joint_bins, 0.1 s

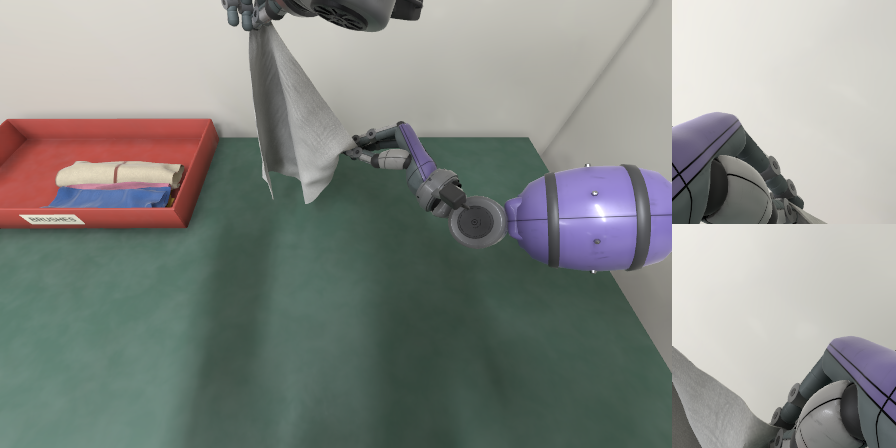R joints 99 50 -116 113 117 42 22, 518 -25 238, 28 93 -24, 91 -19 36, 0, tips 13 43 124, 22 51 126, 3 48 124, -12 47 122. L joints 150 12 -121 108 58 -101 108, 556 99 404, 40 48 -78, -76 -29 -58, 0, tips 15 -48 123, 22 -54 127, 5 -45 124, -13 -47 121. Torso joints 470. Base. Head 0 54. Camera 140 0 549, 59 0 -81, 0 -100 0

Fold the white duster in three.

137 135 128 127 118 106 138 1 128 128 128 128 128 128 128 128 128 128 128 128 129 131 129 131 128 132 125 0 128 128 128 128 128 128 128 128 128 128 128 128 128 128 128 128 128 128
